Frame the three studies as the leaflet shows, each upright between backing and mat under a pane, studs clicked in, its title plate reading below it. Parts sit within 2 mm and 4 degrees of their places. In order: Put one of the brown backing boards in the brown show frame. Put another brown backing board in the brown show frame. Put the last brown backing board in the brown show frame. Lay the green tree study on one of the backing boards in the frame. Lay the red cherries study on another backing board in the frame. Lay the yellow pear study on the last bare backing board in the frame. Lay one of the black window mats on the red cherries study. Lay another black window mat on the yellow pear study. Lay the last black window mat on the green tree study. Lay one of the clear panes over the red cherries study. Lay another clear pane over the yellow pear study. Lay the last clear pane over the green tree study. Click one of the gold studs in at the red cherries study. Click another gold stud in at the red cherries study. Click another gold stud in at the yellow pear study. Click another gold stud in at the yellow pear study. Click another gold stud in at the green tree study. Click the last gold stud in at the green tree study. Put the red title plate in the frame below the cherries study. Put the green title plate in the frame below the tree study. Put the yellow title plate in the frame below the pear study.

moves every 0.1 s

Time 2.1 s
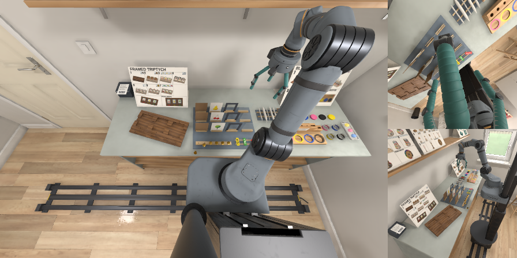C562 R594629380500600500600500496128e577544325

hold
B500502500
B500508500
B500517500
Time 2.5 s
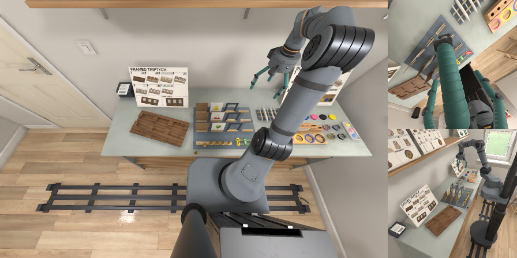C562 R594629380500600500600500496128e577544325

B499527500
B499535500
B499543500
B499549500
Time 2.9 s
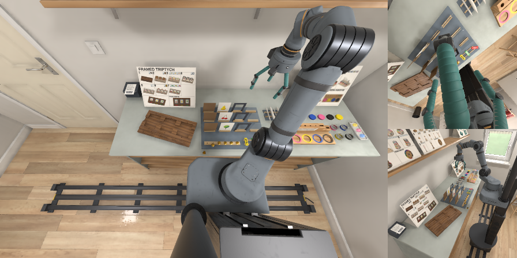C562 R594629380500600500600500496128e579544325

B499555500
B498560500
B498564500
B498568500
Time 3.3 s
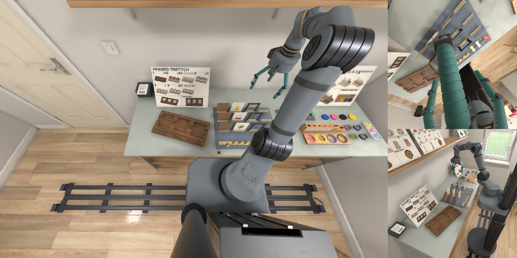C562 R594629380500600500600500496128e580544325

B498570500
B499572500
B499571500
B498570500
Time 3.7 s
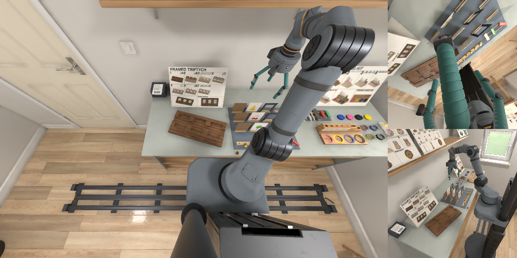C562 R594629380500600500600500496128e581544324

B498567500
B498565500
B498561500
B499555500
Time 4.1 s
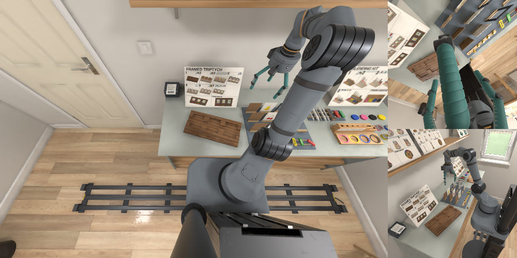C562 R594629380500600500600500496128e580544325

B499549500
B499543500
B499535500
B499527500
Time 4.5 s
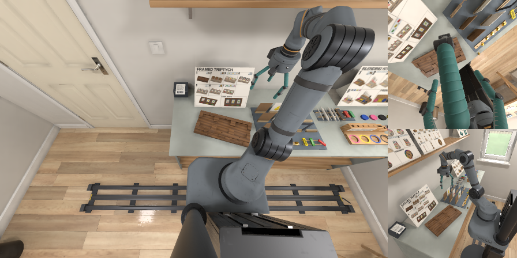C562 R594629380501600500600499496128e579544325

B500519500
B500510500
hold
hold
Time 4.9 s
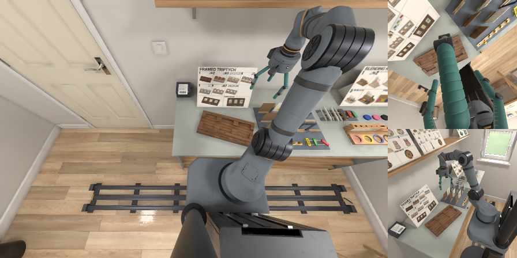C562 R594629380501600500600499496128e577544324

hold
hold
hold
hold
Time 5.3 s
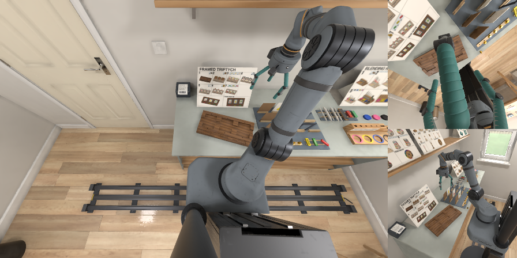C562 R594629380500600500600500496128e577544325

hold
hold
R500502500
R500506500e500506500
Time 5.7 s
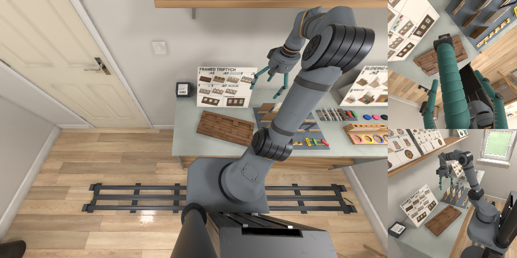C562 R594629380500600500600500496128e577544325

R500510500e500511500
R500514500e500515500
R500517500e500518500
R500522500e500521500
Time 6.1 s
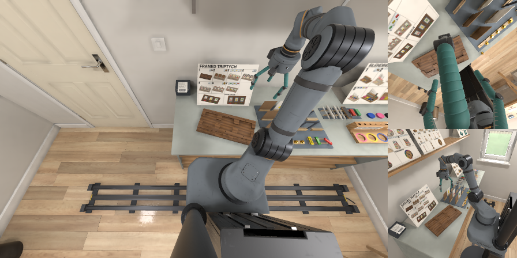C562 R594629380500600500600500496128e577543325

R500525500e500522500
R500526500e500522501
R500524500e500521500
R500521500e500521500
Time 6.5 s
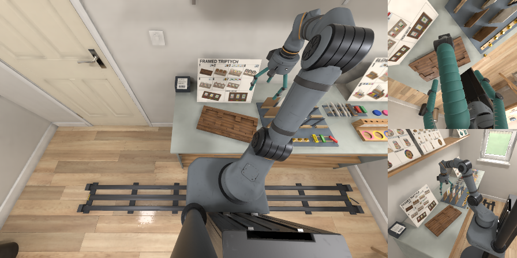C562 R594631380500600500600500497128e577543325

R500520500e500521500
R500521500e500521500
R499522500e500521500
R499521500e500521500
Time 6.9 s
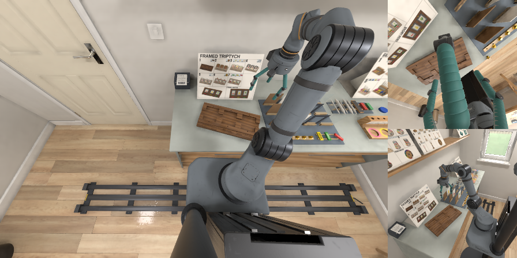C562 R594631380500600500600500497128e577543325

R500520500e500521500
R501520500e500521500
R500521500e500521500
R500521500e500521500
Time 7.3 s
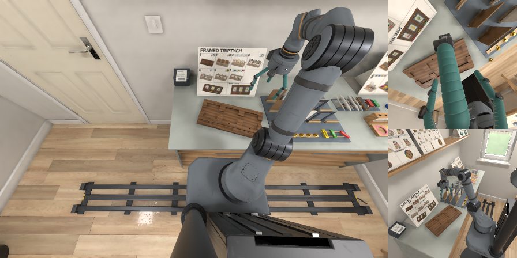C562 R594631380500600500600500497128e577543325

R500521500e500521500
R500521500e500521500
R500520500e500521500
R500520500e500521500
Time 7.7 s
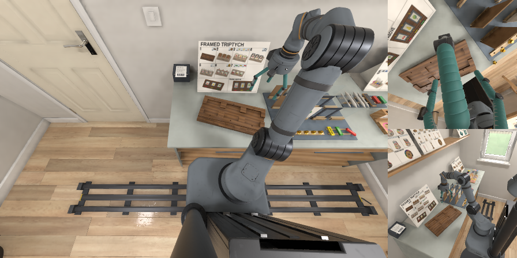C562 R594631380500600500600500496128e577543325

R500522500e500521500
R500521500e500521500
R500520500e500521500
R500520500e500521500
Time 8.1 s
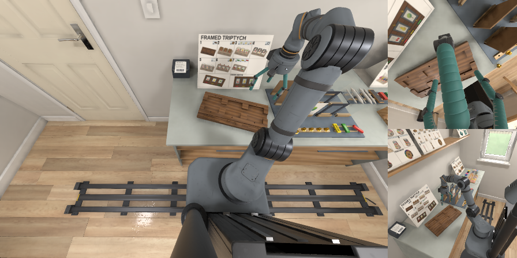C562 R594631380500600500600500496128e577543325

R500520500e500521500
R500521500e500521500
R500521500e500521500
R500522500e500521500
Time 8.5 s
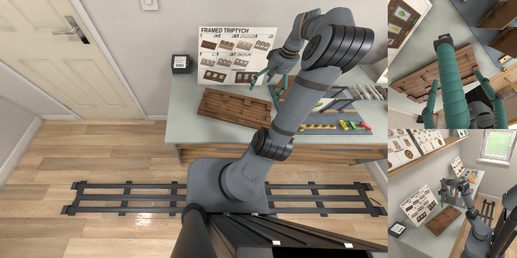C562 R594631380500600500600500496128e577543325

R500521500e500521500
R500520500e500521500
R500519500e500521499
R500517500e500521499
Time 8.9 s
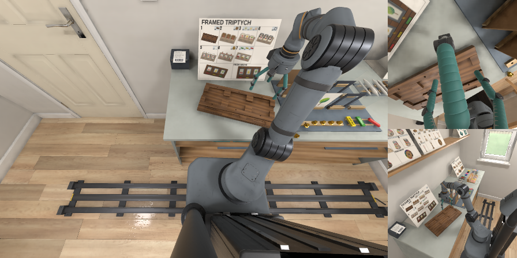C562 R594630380500600500600500496128e577544325

R500513500e500518499
R500509500e500512500
R500505500e500505500
hold
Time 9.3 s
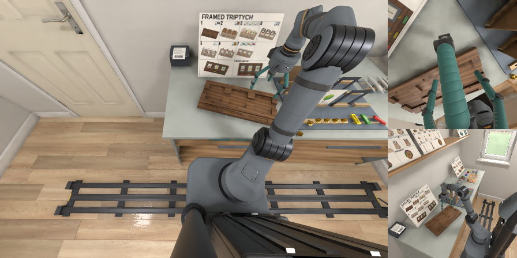C562 R594629380500600500600500496128e577544325

hold
hold
R507497495503498500500
R515493489506496500485
R523487483509495500500
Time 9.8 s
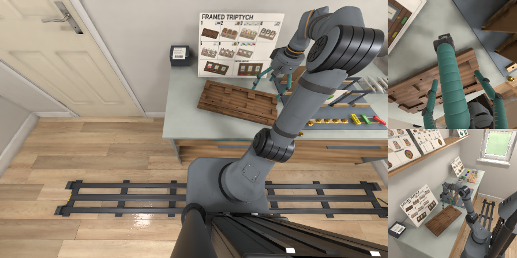C562 R597627378500600504600500499127e578542320

R527484480512493499500
R528482478514491499500
R527481477516490498500
R526481478516490497500
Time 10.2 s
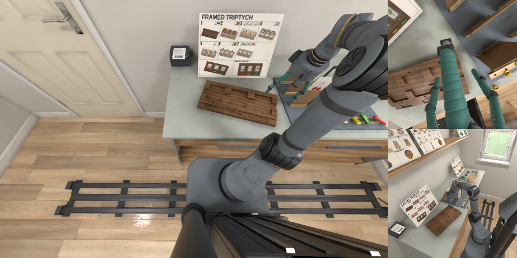C562 R609620369501597525599496512113e581538299

R525481478516491497500
R524482478515491497500
R525482478515491496500
R525482478516491496500
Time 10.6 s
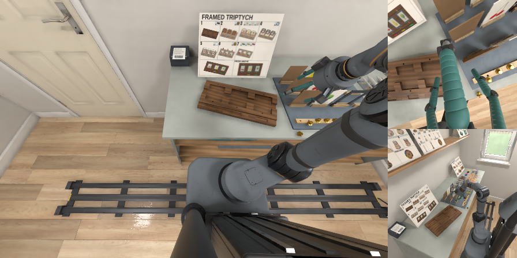C562 R619612359501588547596486524113e581536280

R526483479516491495500
R529486481516492494500
R530490486515492494500
R526500499514493495500
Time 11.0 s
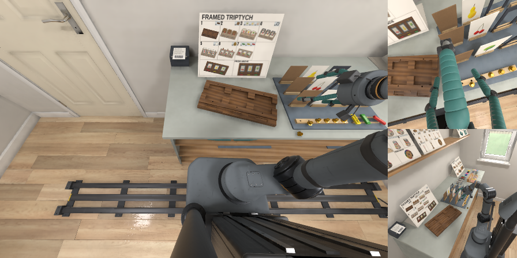C562 R632606351501575566591472530113e585537268

R519509511512495495500
R511514516509497496500
R503512514506498497500
R500508508504499498500
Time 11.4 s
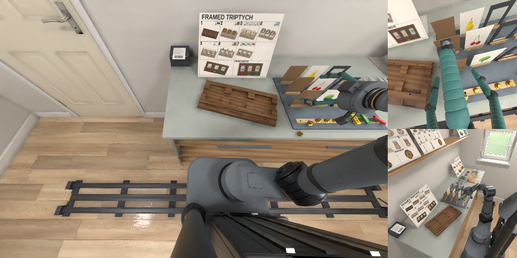C562 R637610356500565576587463531113e592538270

R499504504
hold
hold
hold
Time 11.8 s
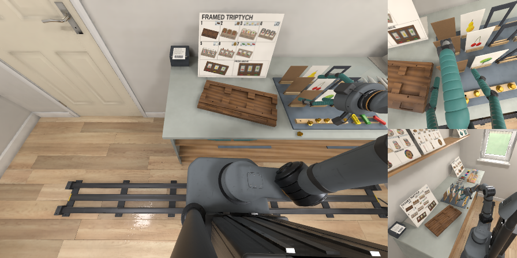C562 R637611357501564577587462531113e593538270

R499506506
R498511511
R498513514
R499510512
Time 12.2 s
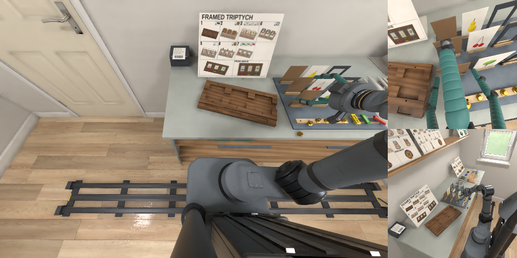C562 R636615361501564577587462531113e595538273

R500507508
R500505506
R500504504
R500502502
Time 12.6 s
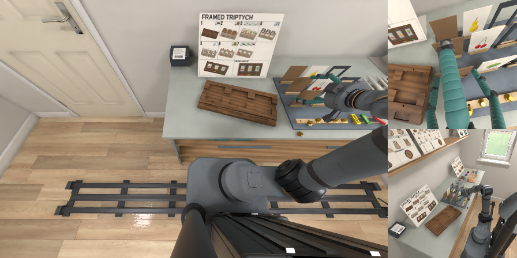C562 R636617364501564577587462531113e596539276

hold
R500500500
R500500500500500500489
hold
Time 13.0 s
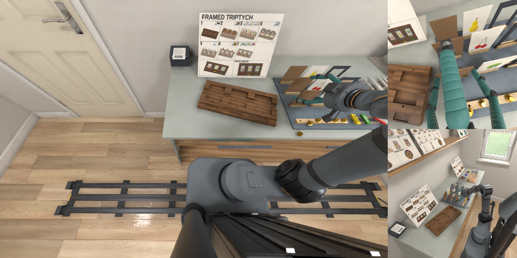C562 R636618364501564577587462531109e596539276

hold
hold
hold
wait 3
R500495500
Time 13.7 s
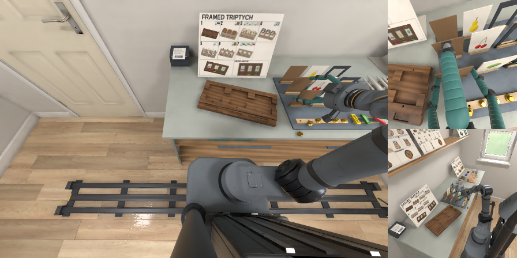C562 R636618364501564577587462531105e596539276

R500489500
R500483500
R498480501
R490481507
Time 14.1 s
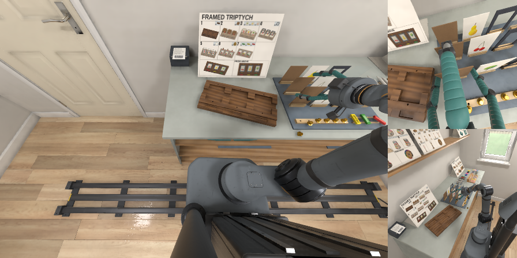C562 R636611364501564577587462531105e593538274

R480483513
R468488520
R459492524500499500500
R454496525
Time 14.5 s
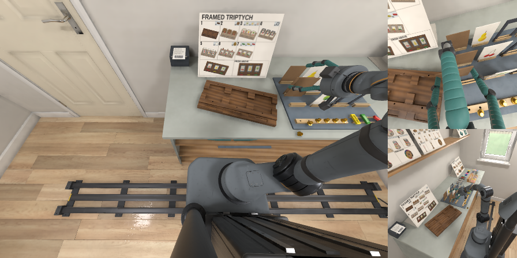C562 R624606372501564577587462531105e585537275

R453498523499500501500
R452499521497500501500
R452501520494501501500
R451503519489502502500
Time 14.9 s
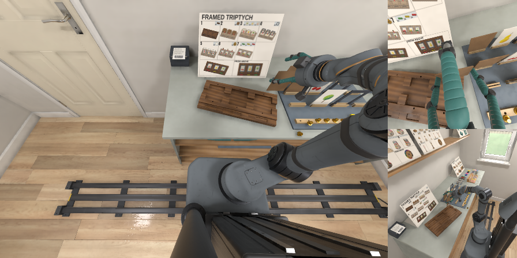C562 R606605380500566575587463532105e576536277

R450505517486504503500
R452506514484505502500
R453507511483506502500
R454507508482506502500
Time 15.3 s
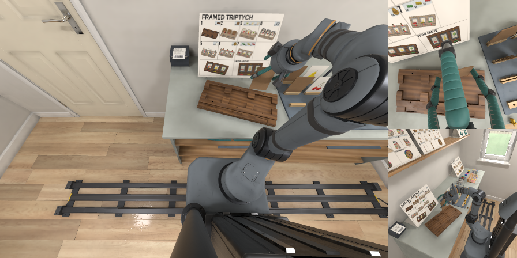C562 R582607388502582558591474534105e565537289

R455508506482506501500
R456509503482506501500
R455510502483507501500
R454510500483506501500
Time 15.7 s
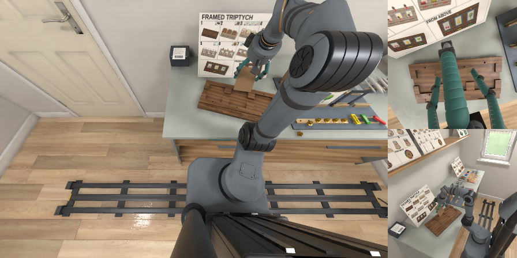C562 R565610389504593537594483531105e555536305

R454511498483506501500
R453512496484506500500
R454513494485505500500
R459513494487504500500
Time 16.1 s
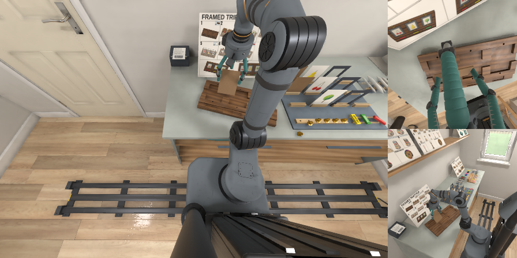C562 R545615388506599513596491525105e545539322

R467512495490503500500
R477512496494502501500
R485511497496502501500
R493507498
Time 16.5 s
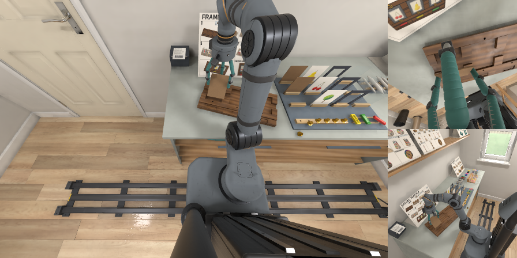C562 R532621386507600499597494522105e539541330

R497503500
hold
hold
hold
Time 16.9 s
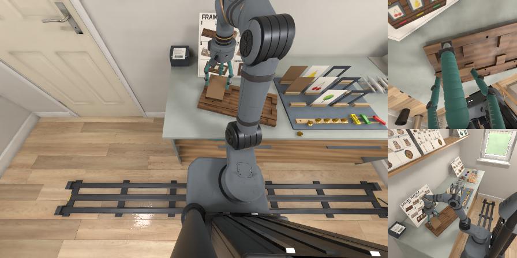C562 R531622386506600498598494521105e538542330

R499503499499500499500
R498506499
R498506499
R499505499
